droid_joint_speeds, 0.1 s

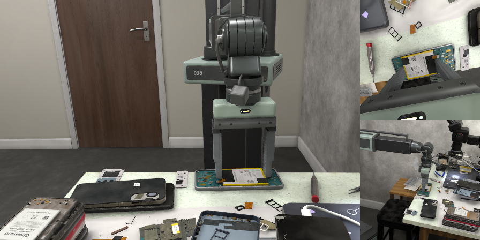R joints -21 200 0 -90 -1, 722 257 21, 0 0 -100, 38 -93 0, 84. Torso joints 581. Camera 1273 392 303, -86 -42 -29, -42 91 -5

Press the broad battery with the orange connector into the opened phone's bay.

[0.00, 0.000, 0.00, 0.00, 0.00, 0.10, 0.000]
